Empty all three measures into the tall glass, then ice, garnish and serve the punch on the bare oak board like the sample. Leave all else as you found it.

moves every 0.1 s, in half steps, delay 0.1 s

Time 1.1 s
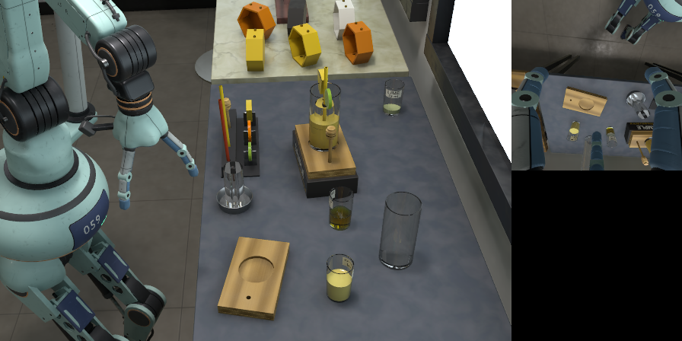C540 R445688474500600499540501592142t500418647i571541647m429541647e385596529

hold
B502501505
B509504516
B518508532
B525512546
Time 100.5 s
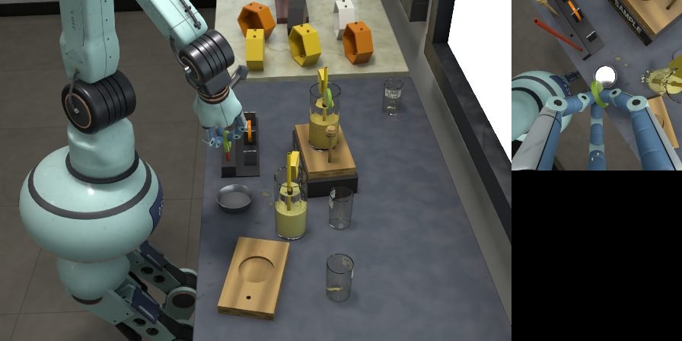C540 R477698514504594534542530414005t500490646i511506646m492505645e419595542

R551500424500508500500t500503498i492496496m507499497
R573502440500506500500t500502499i493497497m506499497
R589502456498506501500i494497497m505500498
R592502468498508501500t500502499
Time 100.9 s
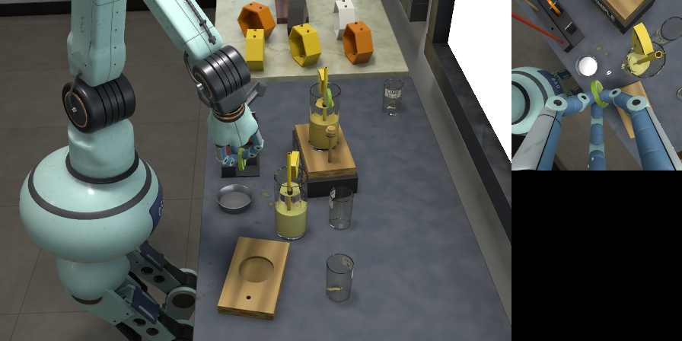C540 R487696498505594534537530412006t500490646i512506646m492505646e432598531

R586502474499508498500
R567502480
R546502487499502498500
R525502494
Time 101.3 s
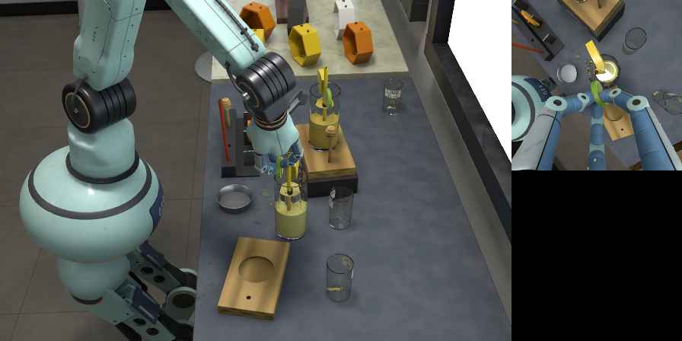C540 R505696491506594534533530411007t500489646i512506646m492505646e443602522

R510500497
R502500499499502498500
hold
Ri493498496m505499497
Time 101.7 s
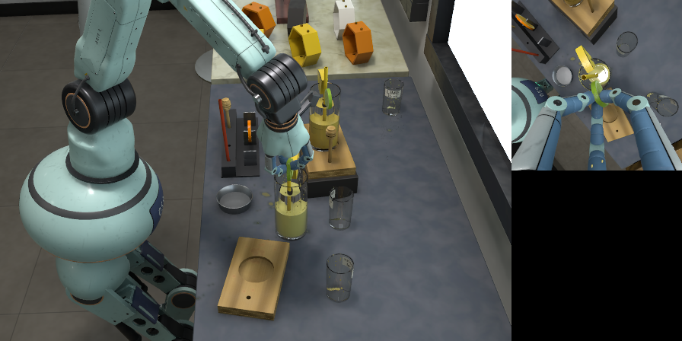C540 R509696490507594533533529410007t500489646i512506646m492505646e445603521

hold
R498504501
R498510501t501503499i491496496m507498497
R498516501t501505498i489495495m509497496
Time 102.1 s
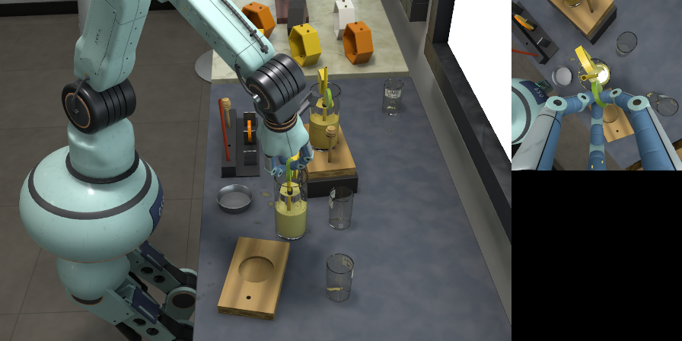C540 R509697490507594533532529410007t500489646i512507645m492505645e445603521

R498520501t501505497i489495494m510496495
R498520501t501505497i490495495m509497495
R500520500t501503498i491496495m508498496
R500520500i491496496m507498496
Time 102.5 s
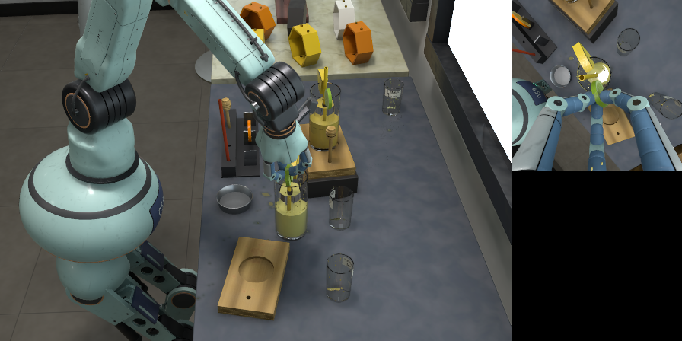C540 R508701490507594533533529410005t500490645i511506645m492505645e446604520

R500518500t501503499i490496495m508498496
R500518500t501504498i489495494
R500518500t501504498m509497495
R500516500t501504498i490496495
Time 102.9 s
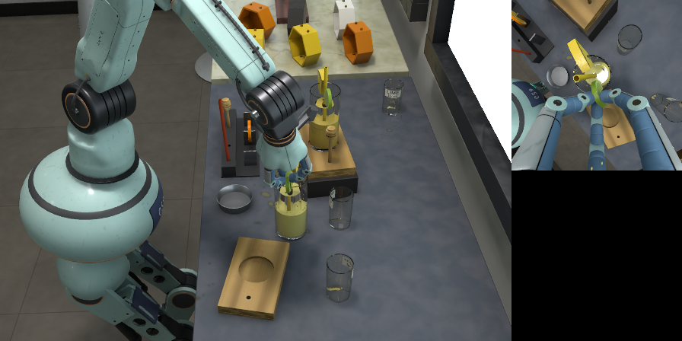C540 R508705490507594533532529410006t500490645i512506646m492505645e447605519

R500514500t501504498m508498496
R500512500
R500510500t501504498i489495494
R500508500501500502500t501504498
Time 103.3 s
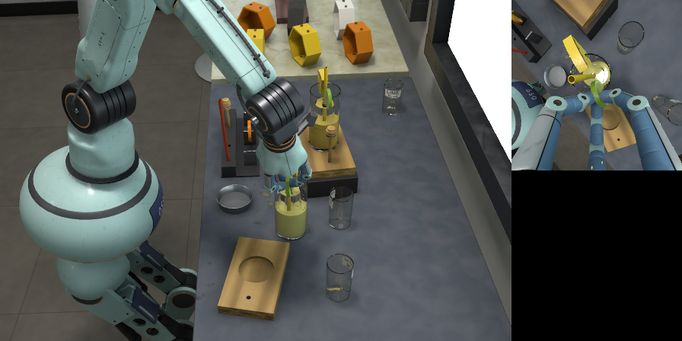C540 R508708490507594533533529410005t500490645i512506645m492505645e448605518

Rt501504498
Ri489496495m509498496
Rt501504498
Rt501504498
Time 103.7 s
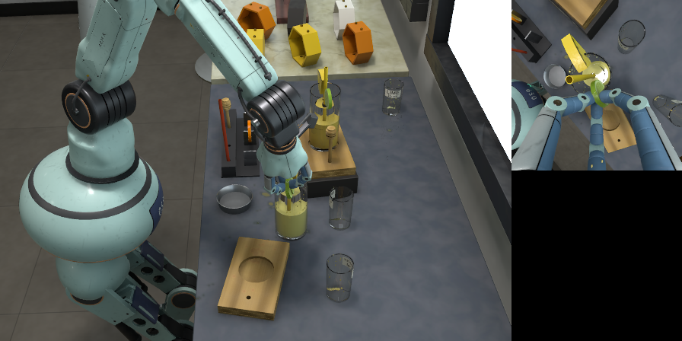C540 R508709490507594534532530410005t500490645i511506645m492504645e449606518

Rt501504498
Rt500502499i494498497m504499498
Rt500499500i499500500m500501500
Rt500498500i502501500m498501500
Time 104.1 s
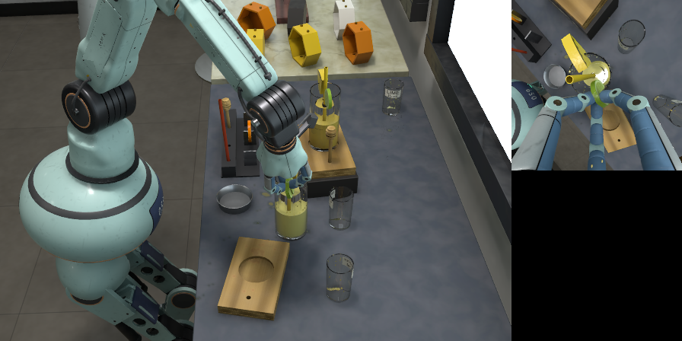C540 R508709490507594534532530410005t500490645i512506645m492504645e449606518

Rt500496500i503502500m497502500
Rt500495500i504502500m496503500
Rt500496500i503502500
Ri501501500
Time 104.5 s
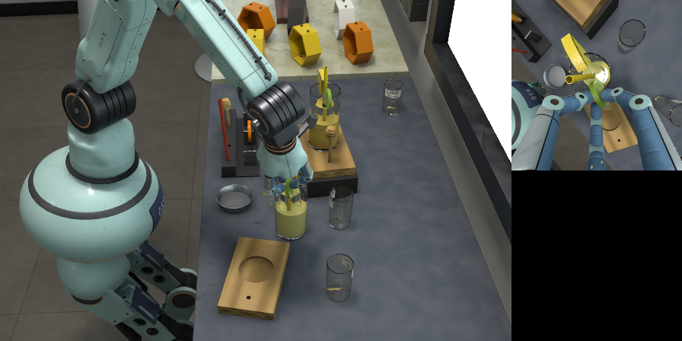C540 R508709490507594534532530410012t500486645i515507646m490505645e449606517

Ri499500500
hold
hold
R500492500
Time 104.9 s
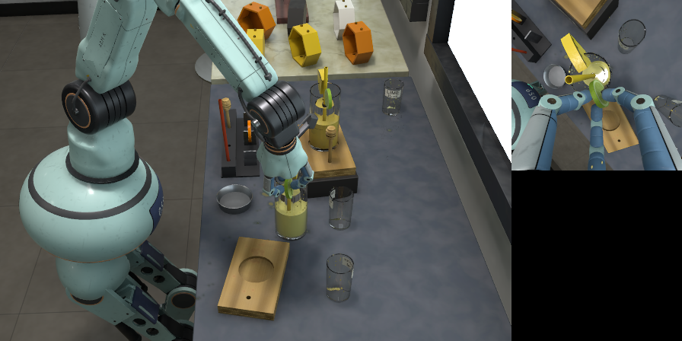C540 R508709490507594534532530410016t500484645i516508646m487507645e449606517

R500482500t500495500i503502500m495503500
R500468500t500494501i504503501m494504501
R499456503t500493501i506504501m493505501
R495448516t500490501i509505501m490506501
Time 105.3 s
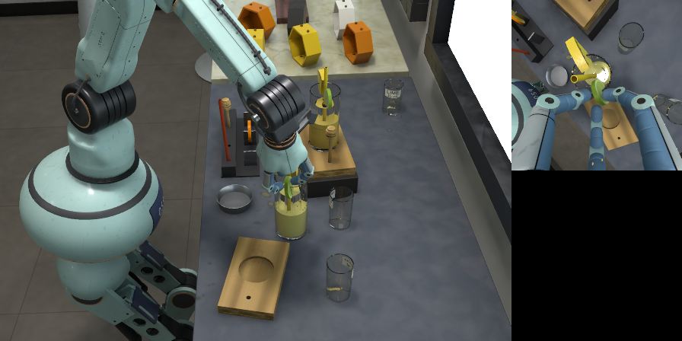C540 R508705490507594533532530410022t500480645i517509646m484509645e447605519

R489446531497500499500
R483450552494500500500i505503500
R477458571492500501500
R471466583492500501500t500499500
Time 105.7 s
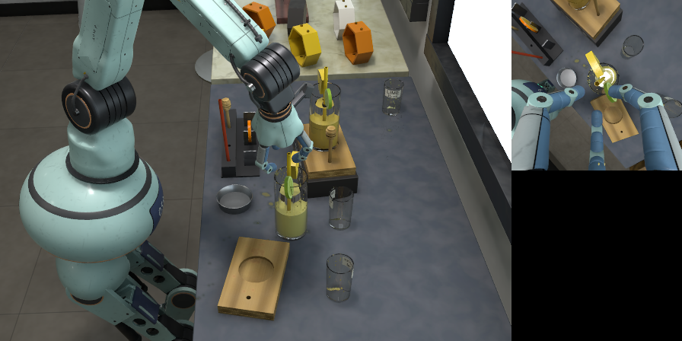C540 R506694497507595531532527409042t500471646i525514647m475515646e440600526

R468472588492500501500
R467478593492500501500
R468484595492500501500
R467490597492500501500
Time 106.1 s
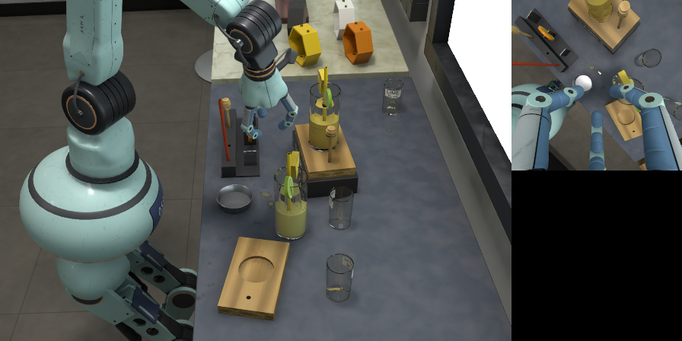C540 R499688516508597524532520408043t500470646i526515647m474515646e424596538

R467496597492500501500
R465498598492500501500
R465500600492500501500
R465500600492500501500
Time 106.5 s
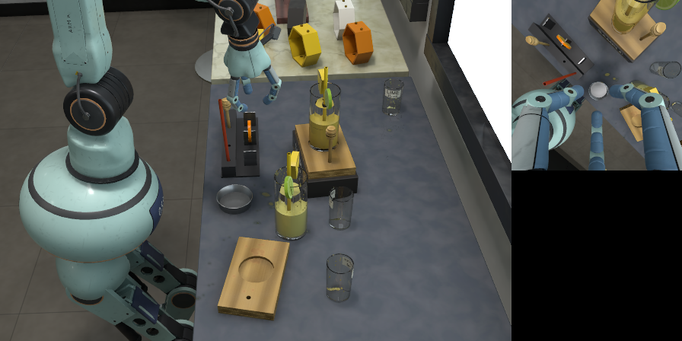C540 R491687537508598517532513406043t500470646i526515647m474515646e408595542

R465502598492500501500
R466508595492500501500
R467520593492500501500
R470536588492500501500
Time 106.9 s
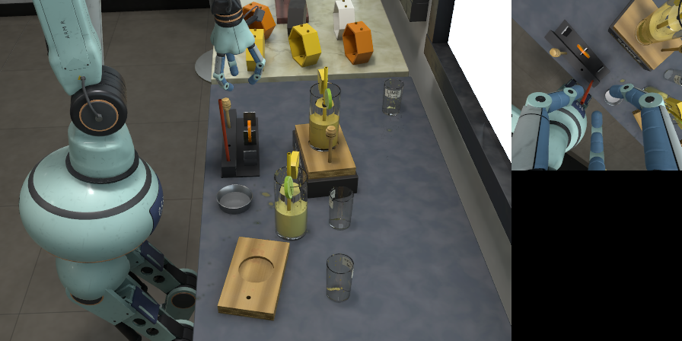C540 R484688558508599509532506405044t500470646i526515647m474515646e401595534

R472552583492500501500
R474562576492500501500
R473568572492500501500
R475562565492500501500
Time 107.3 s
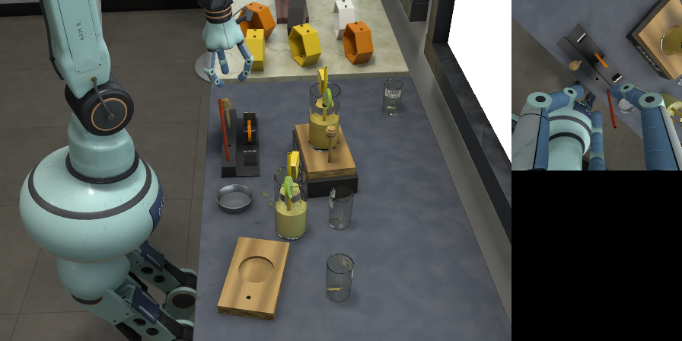C540 R477698576508600502531499405044t500470646i526515647m474515646e411595531

R480554555494500500500
R486540540496500499500
R491524524
R495512510
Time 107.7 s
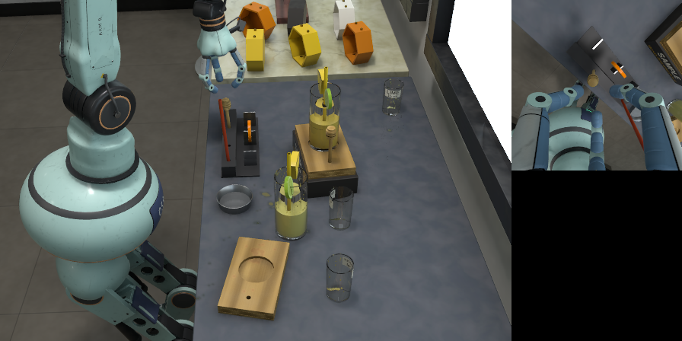C540 R473709588509600496531493405044t500470646i526515647m474515646e423596538

hold
hold
hold
R505500503499500503500
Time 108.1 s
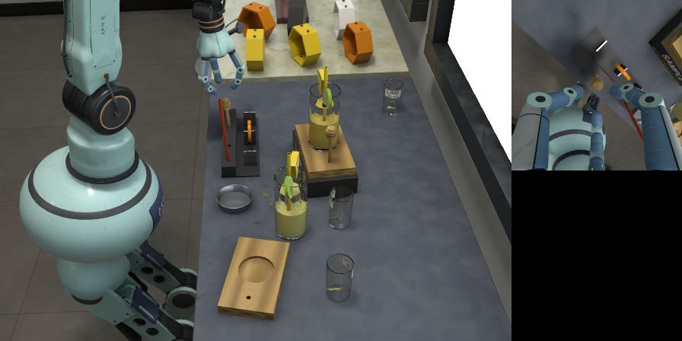C540 R473711589509600496531493405044t500470646i526515647m474515646e424596540

R508504504
R508512504499500504500
R509520503499500504500
R509530501
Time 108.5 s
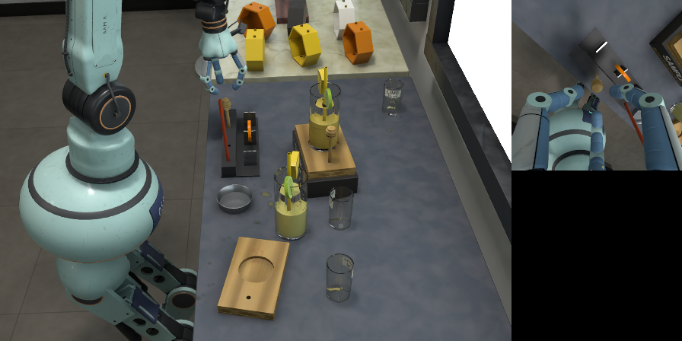C540 R474712590507600495531494405044t500470646i526515647m474515646e426596542

R504538499
R502536499
R501532497t500505500i495497500m505497500
R501524497t500511500i489494500m510494500
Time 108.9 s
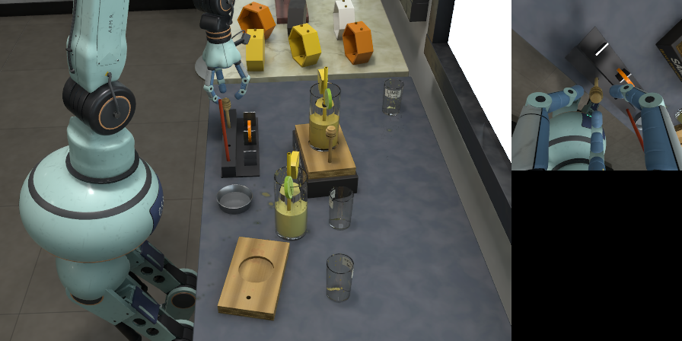C540 R475719590506600495532494405044t500470646i526515647m474515646e431597546

R499514498t500511500m510494500
R500506500500500500500t500503499i495498498m504497498
Rt500512495i484491492m516491492
Rt500503499i495497498m505497498
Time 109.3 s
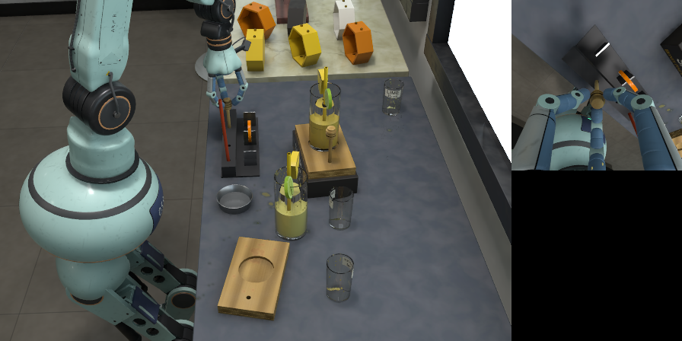C540 R475723590506600495532494405023t500480646i516510647m483510646e433598548

Rt500512495i485491492m515491492
Rt500519490i474485482m526485482
Rt500523487i470483477m530483478
Rt500520488i472485479m528485480
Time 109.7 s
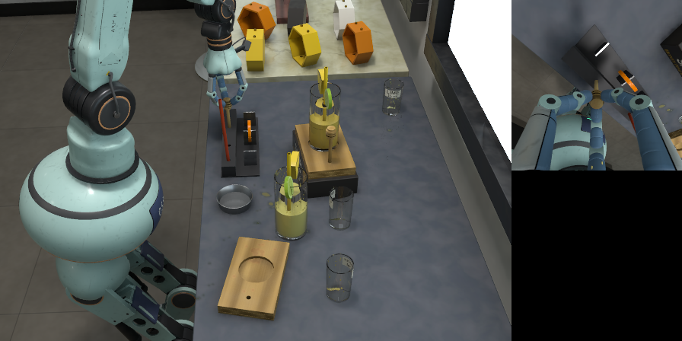C540 R475723590506600495531494405016t500484645i514507645m486508645e433598548

Rt500515492i479489486m521489487
R500498500t500510495i484492491m516492491
R500490500i484493492m515492492
R498480501t500509496i485493492
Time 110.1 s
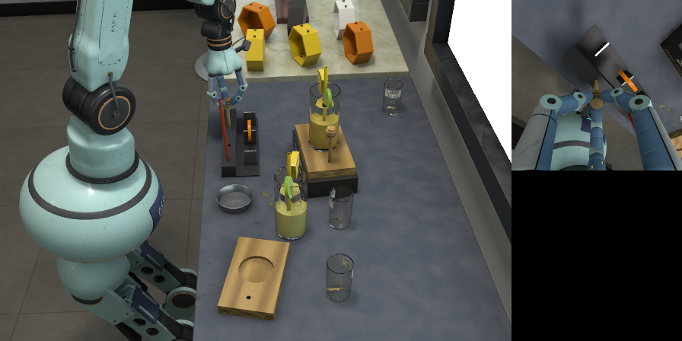C540 R475723590506600495531494405015t500485645i513507645m486508645e433598548

R497460503m514492492
R499442503t500509496
R501436491i486494492m514493493
R510436478t500508496m513494493
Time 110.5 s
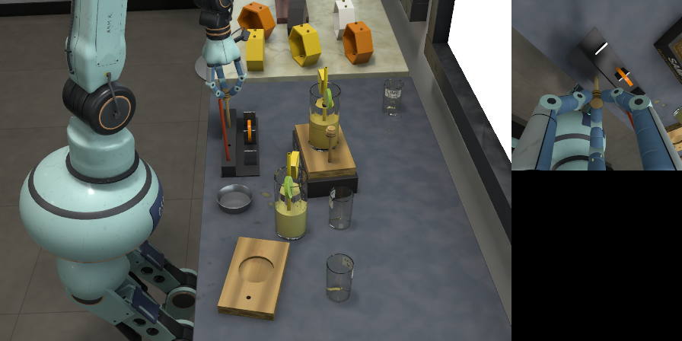C540 R475714590506600495532494405016t500484645i514507645m486508645e428597544

R520446458501502502500t500509496m514493493
R530458438t500510495i484493491m516492491
R538470422t500512494i482492490m517491490
R543474412500502500500i482492489m518491489
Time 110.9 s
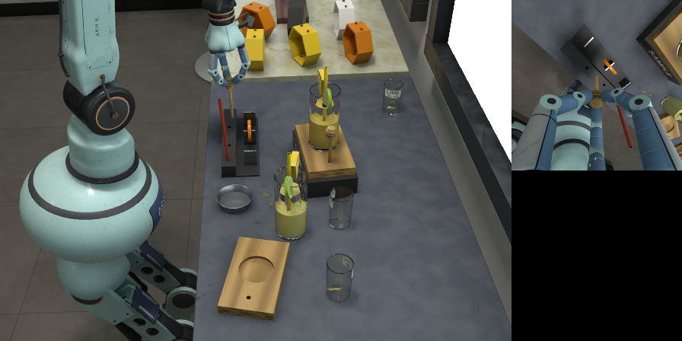C540 R479702581505600496531495405016t500484645i513507645m486508645e420595536

R543478408500502500500
R540480405499502503500
R534486405
R528490400500502500500
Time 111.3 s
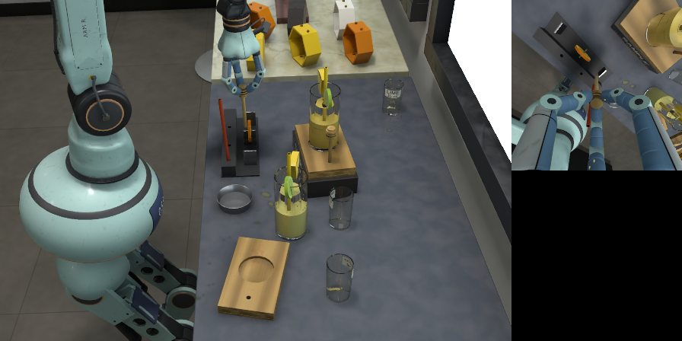C540 R487697561504600497530496405015t500484645i513507645m486508645e414595536

R519494397
R514498394500502500500
R511502393
R511506391498502501500
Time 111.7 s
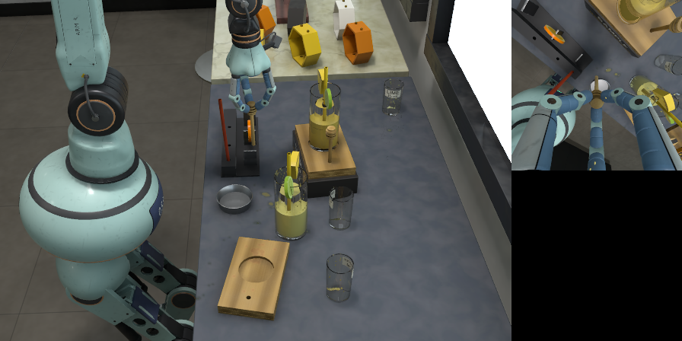C540 R492696540503600498528497404015t500484645i513507645m486508645e413595539

R507510394498502501500
R503512394498502501500
R497518394500502500500
R495522394
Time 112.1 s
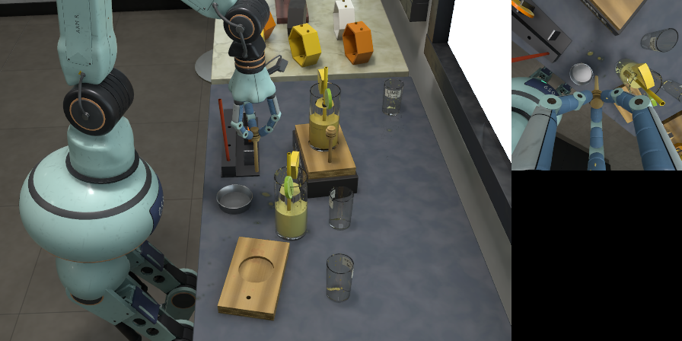C540 R493697517503600498527498404015t500484645i513507645m486508645e419595540

R493524395498502501500
R493526395499502503500
R493528395499502503500
R493528395498502501500
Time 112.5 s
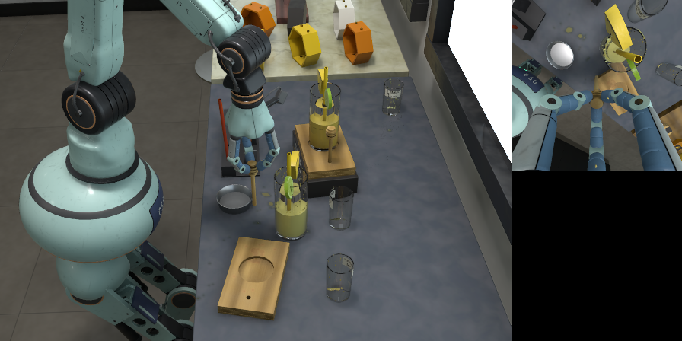C540 R492702494502600499526499403015t500484645i513507645m486508645e429597535

R491526396498502501500
R491526396499502503500
R493526395501502502500
R494528399
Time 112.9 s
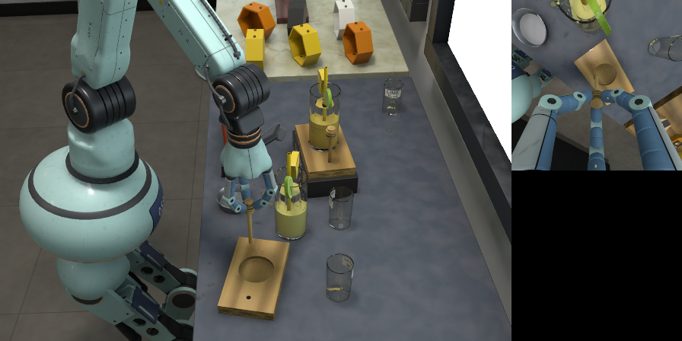C540 R490707471501600500525500403015t500484645i513507645m486508645e438600524

R493530414498502501500
R495530432498502501500
R498528454
R498526475
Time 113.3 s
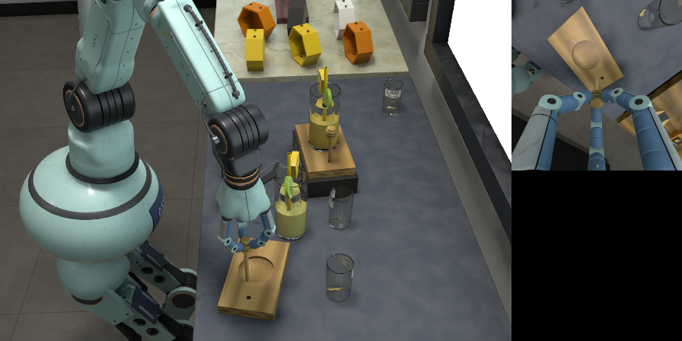C540 R489712452500600501523500403015t500484645i513507645m486508645e445606511

R499520490
R499514498
Ri482493489
hold
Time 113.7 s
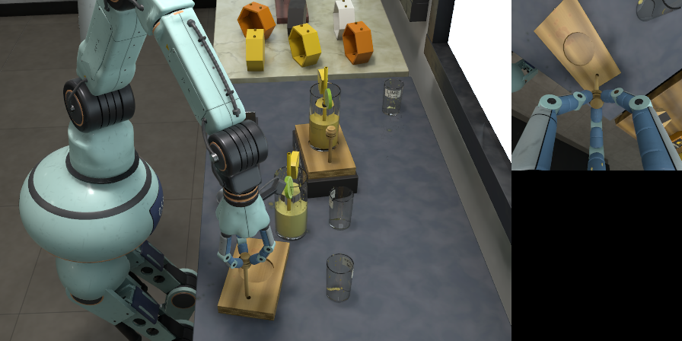C540 R489717449500600500523500403015t500484645i513507645m486508645e447608507

hold
hold
hold
R502500499
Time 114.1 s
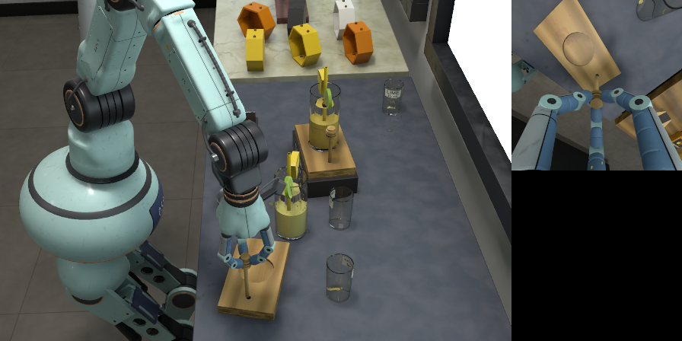C540 R489717449500600500523500403015t500484645i513508645m486508645e447608508

R503502501
R503504501
R502506499
R502506499
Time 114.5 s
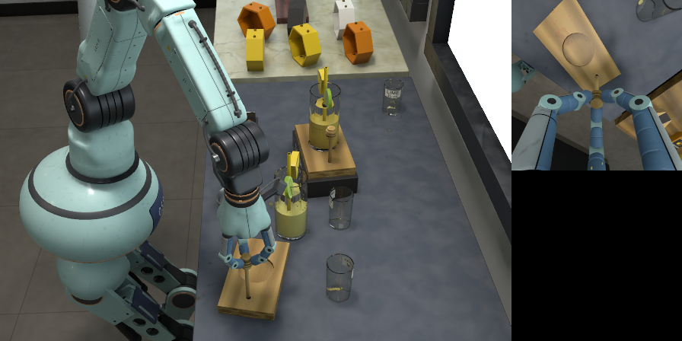C540 R489717449500600500523500403015t500484645i513508645m486508645e447608507

R500508500
hold
R500504500
hold
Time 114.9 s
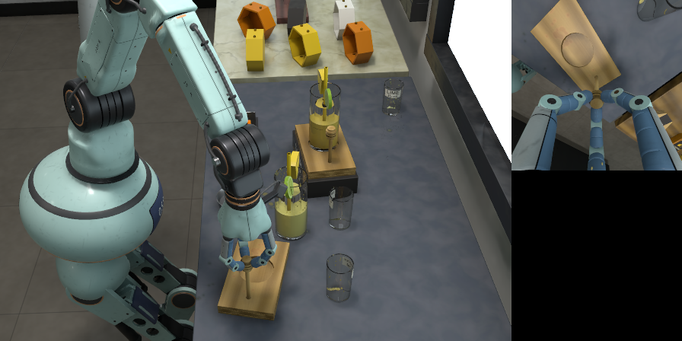C540 R489719449500600500523500403015t500484645i513508645m486508645e448609507

Ri482493490m519492489
hold
hold
R500502500
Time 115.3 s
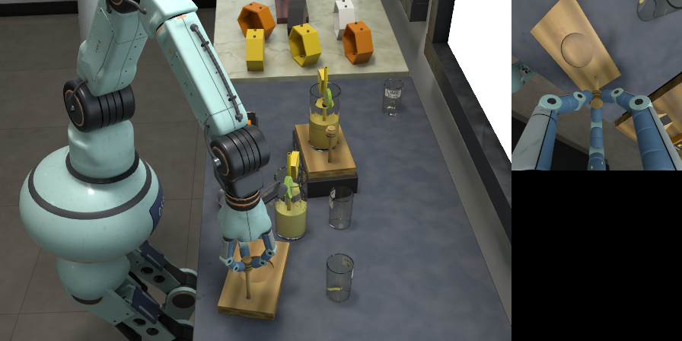C540 R489719449500600500523500403015t500485645i513508645m486508645e448609507

R500504500
R500506500
R500510500
R500512500
